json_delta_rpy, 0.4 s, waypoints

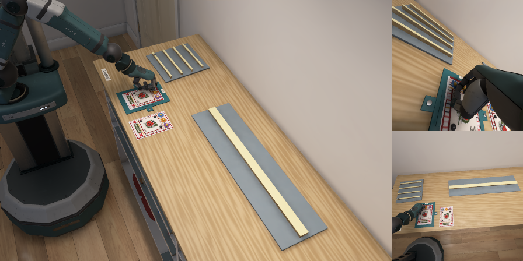R 255 518 8, 0 0 -100, 38 93 0, 0, tips 18 39 105, 19 51 107, 7 43 70. Base. Camera 1446 180 1063, -62 29 -73, 43 90 0

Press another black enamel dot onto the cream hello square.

{"arm": {"position": {"x": -1.4, "y": 0.0, "z": 6.8}, "rotation": {"roll": -0.2, "pitch": 0.1, "yaw": 0.0}, "thumb": {"thumb_x": 0.0, "thumb_y": -1.0, "thumb_z": 0.0}, "index": {"index_x": 0.0, "index_y": 2.0, "index_z": 0.0}, "middle": {"middle_x": 0.0, "middle_y": 0.0, "middle_z": 1.0}}}
